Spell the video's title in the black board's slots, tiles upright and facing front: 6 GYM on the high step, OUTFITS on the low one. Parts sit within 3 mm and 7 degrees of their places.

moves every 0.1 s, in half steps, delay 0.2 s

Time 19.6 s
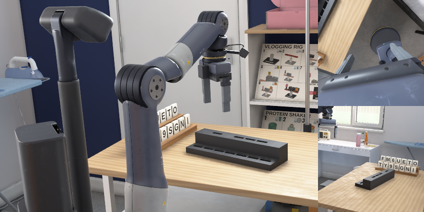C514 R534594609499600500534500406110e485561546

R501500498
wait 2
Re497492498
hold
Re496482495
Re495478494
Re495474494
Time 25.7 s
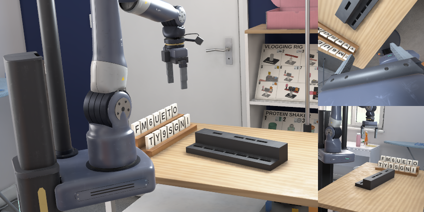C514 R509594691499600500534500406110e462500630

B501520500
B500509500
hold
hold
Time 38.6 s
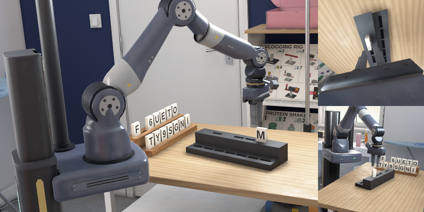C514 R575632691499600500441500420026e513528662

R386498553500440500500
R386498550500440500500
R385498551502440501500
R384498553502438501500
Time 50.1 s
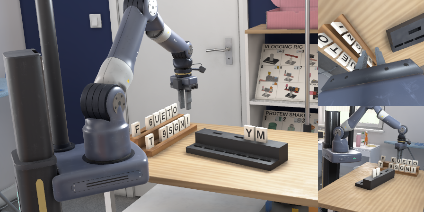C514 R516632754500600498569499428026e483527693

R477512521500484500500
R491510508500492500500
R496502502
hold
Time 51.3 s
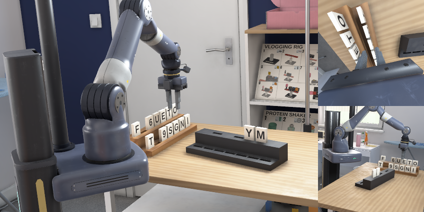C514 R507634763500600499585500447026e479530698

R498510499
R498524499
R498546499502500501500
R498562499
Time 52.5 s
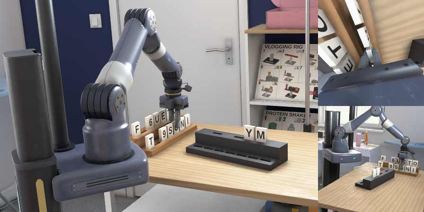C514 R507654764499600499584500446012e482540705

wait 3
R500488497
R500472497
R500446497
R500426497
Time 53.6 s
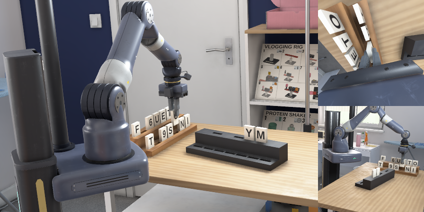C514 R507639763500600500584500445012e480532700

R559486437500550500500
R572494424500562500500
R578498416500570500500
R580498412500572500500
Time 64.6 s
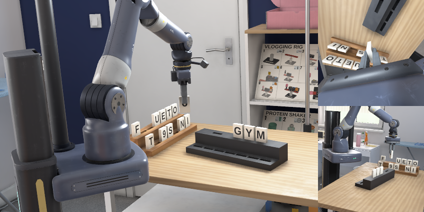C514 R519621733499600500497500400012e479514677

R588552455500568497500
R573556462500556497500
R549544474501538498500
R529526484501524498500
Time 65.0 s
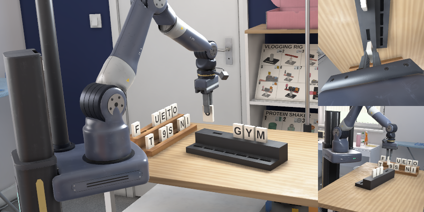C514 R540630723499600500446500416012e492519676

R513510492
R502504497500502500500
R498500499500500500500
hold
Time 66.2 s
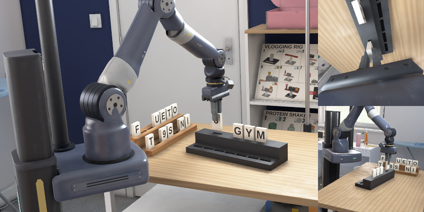C514 R545636721500600501433500426012e498523677

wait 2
R500500497
R498504496499500502500
R498508496
R500510497
R498510499
R498510499
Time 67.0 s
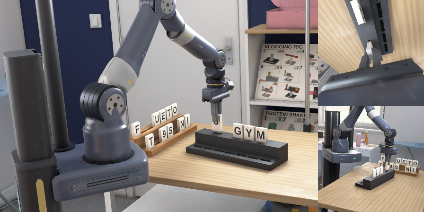C514 R545637720499600500433499426012e498524677

R498510499
R500510497
R500510497
R500508497
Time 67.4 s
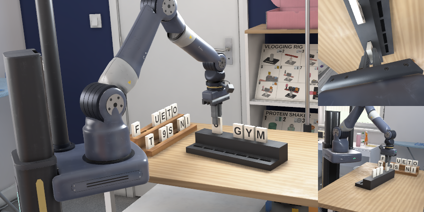C514 R545640721499600500433499426012e499525678

R500508497
R498510499
R498508499
hold
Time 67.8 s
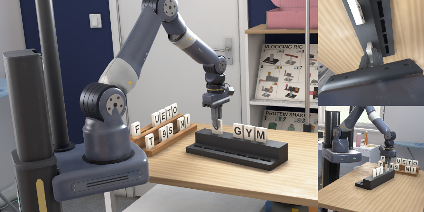C514 R545642720499600500433499426012e500526679

hold
R500498497500502500515
hold
hold
hold
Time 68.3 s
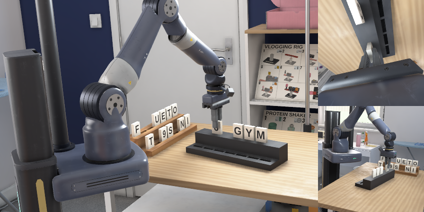C514 R545643720499600500433499426014e500527679

hold
hold
R498486499
R498472499500498500500
R494454501501494498500
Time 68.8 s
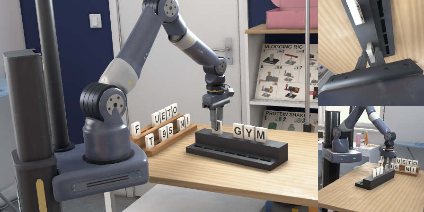C514 R545643720499600500433499426027e500527679

R488444506500488500500
R472456517500472500500
R457480528500454500500
R440492540500436500500
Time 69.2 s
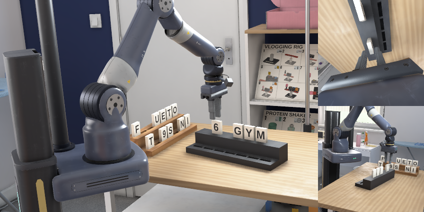C514 R544633722499600500438500421027e497523677

R431496549500424500500
R426498552500420503500
R423500553500418503500
R426500550502420501500
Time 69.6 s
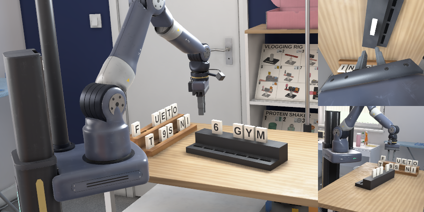C514 R530632732499600500484499401027e490521680

R425498551500418500500
R426498552500418500500
R429498549502422501500
R438498544502432501500
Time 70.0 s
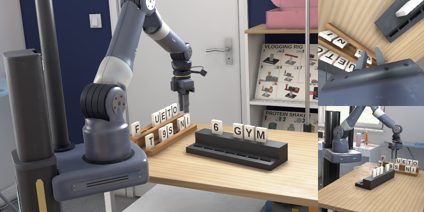C514 R514632743499600499544499410027e482521685

R449500535502444501500
R465506524502462501500
R479508515502478501500
R491506506500490500500
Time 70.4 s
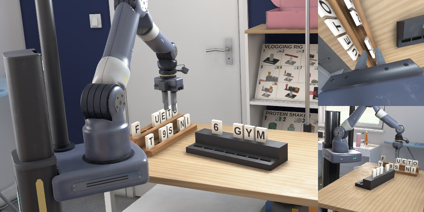C514 R502632752499600499580500441027e476522690

R496504499500496500500
R500500497
hold
hold
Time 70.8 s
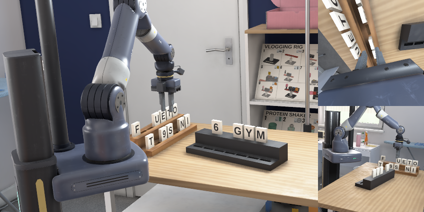C514 R500634754499600499585501447027e475523692

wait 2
R500510497
R500524497
R501546496501502498500
R502564497
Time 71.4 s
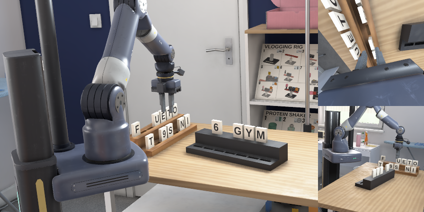C514 R500635754499600499585501447027e476524693

R500566497
R498556499
R498540499
R500524497500500500474
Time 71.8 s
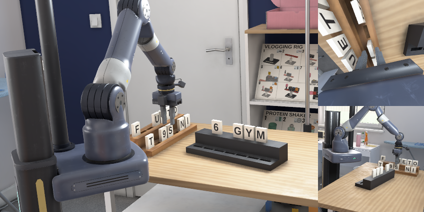C514 R500648754499600500584500446027e478529698

R500510497
hold
R501500498
hold
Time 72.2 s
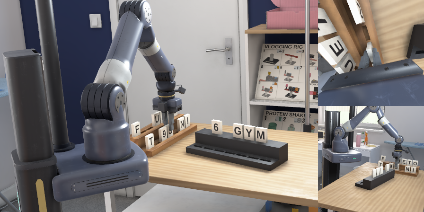C514 R500653754499600499584500446012e479532701

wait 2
R498488499
R498472499
R500446497
R501424496
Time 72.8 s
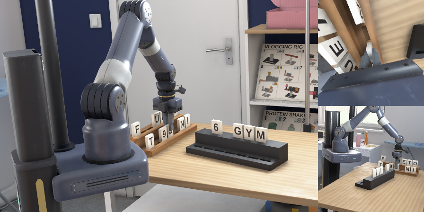C514 R500652754499600499584500446011e479532700

R507410490500504500500
R516404482500510500500
R532414464500520500500
R548426446500530500500
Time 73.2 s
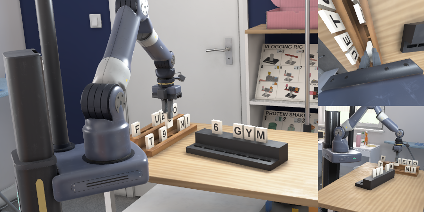C514 R501638753500600500584500445011e476524693

R565450429500540500500
R576472422500548500500
R580488415500550500500
R580496412498550499500
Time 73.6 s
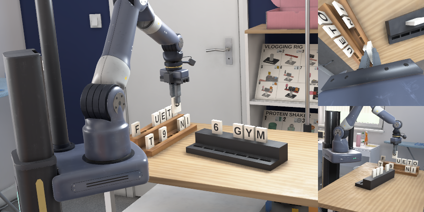C514 R511622742499600500570501428011e477516681

R580498412498550499500
R579500414498550499500
R580500412500550500500
R583498412500552500500
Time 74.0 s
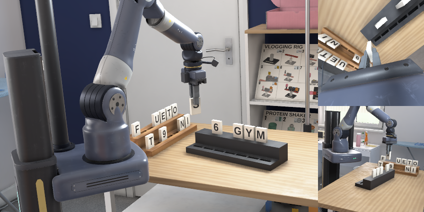C514 R528621724499600500538500407011e484513672

R580498412498550499500
R579500414498548499500
R579502414498550499500
R579508414498550499500
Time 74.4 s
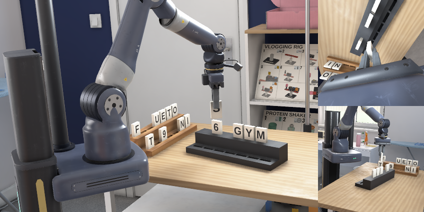C514 R546621705499600500500500400011e491514664

R580526412500550500500
R579548414501550498500
R574570420500546497500
R563580432498538499500
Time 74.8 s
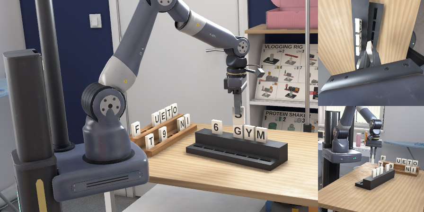C514 R563623687499600500463500407011e501517658

R548576449498530499500
R533564462500522497500
R517544480
R506524492500504500500
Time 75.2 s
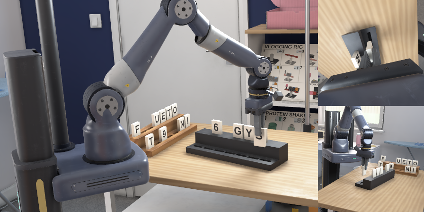C514 R577639672499600500437499422011e515528654

R498510499
R497504500
hold
hold
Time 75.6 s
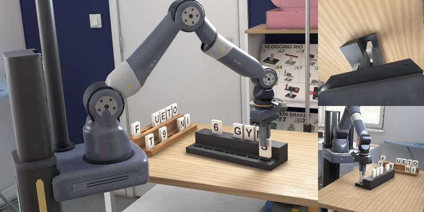C514 R580646669499600500433499426011e519532653

hold
R498500499
R497504500
R499508502
R499510502
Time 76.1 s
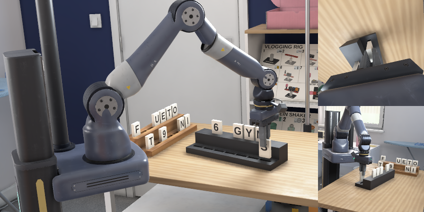C514 R580647669499600500433499426011e519532653

R498510499501498498500
R498510499
R498508499
R498508499
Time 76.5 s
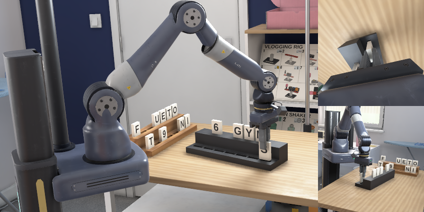C514 R580649670500600500434500425011e520533654

R498508499
R498508499
R498508499
R498508499
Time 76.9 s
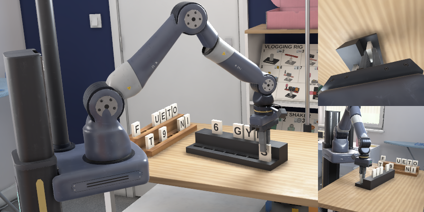C514 R580651670500600500434500425011e521534654

R498506499
hold
R498500499
hold
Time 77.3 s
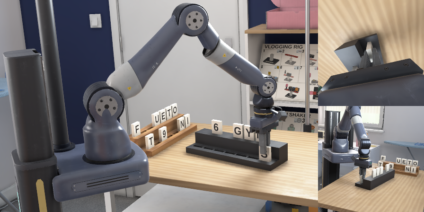C514 R580653670500600500434500425011e522535654

hold
R498500499500500500515
hold
hold
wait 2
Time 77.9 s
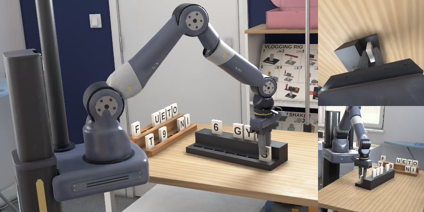C514 R580653670500600500434500425025e522535654

hold
R498484499
R497468500
R490444503500498500500
R482426507500492500500
R461420519500482500500
